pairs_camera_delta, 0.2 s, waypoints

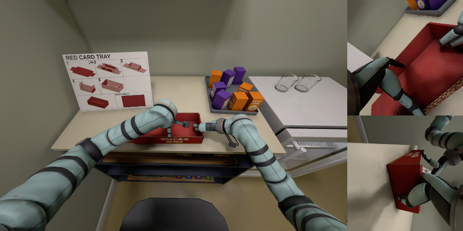R 129 58 580, -11 2 99, -99 0 -11, 4, tips 13 32 103, 17 49 104, 3 49 104. L -19 53 554, 1 72 70, 0 70 -72, 81, tips 14 32 88, 18 -91 103, 4 -127 87. Base. Head 1 42. Camera 505, 0 -65 -76

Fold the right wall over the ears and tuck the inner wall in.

R: position x=-1 y=+0 z=+1 rotation rx=+0.6 ry=-0.2 rz=-0.1 grip=-4 thumb thumb_x=+2 thumb_y=+26 thumb_z=-13 index index_x=+0 index_y=-13 index_z=-6 middle middle_x=+0 middle_y=-10 middle_z=-4 | L: position x=+0 y=+4 z=+3 rotation rx=+0.0 ry=+0.0 rz=+0.0 thumb thumb_x=-1 thumb_y=+0 thumb_z=+0 index index_x=+0 index_y=-1 index_z=+0 middle middle_x=+1 middle_y=+7 middle_z=+7 | base forward=+0 left=+0 turn_left=+0.0
